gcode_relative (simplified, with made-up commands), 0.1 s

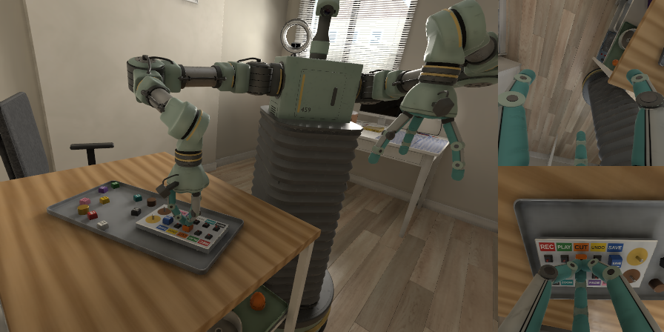R 421 -423 55, 0 0 -100, -87 -50 0, 0, tips 0 -6 146, 4 4 147, -6 3 146. L 536 28 274, 0 0 -100, 0 -100 0, 142, tips 0 82 147, 71 -41 147, -71 -41 147. Base. Camera 986 -390 419, -92 17 -35, 15 98 10

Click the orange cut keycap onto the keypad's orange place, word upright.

T1 G91 G1 X-6.9 Y-12.2 Z4.1 A0.0 B-0.1 C-3.7 S0.0
T1 M100 (thumb) 0.0 -17.9 8.0
T1 M100 (index) 19.0 10.7 12.2
T1 M100 (middle) -18.6 10.7 11.8
M100 (base) 0.4 -0.1 0.0
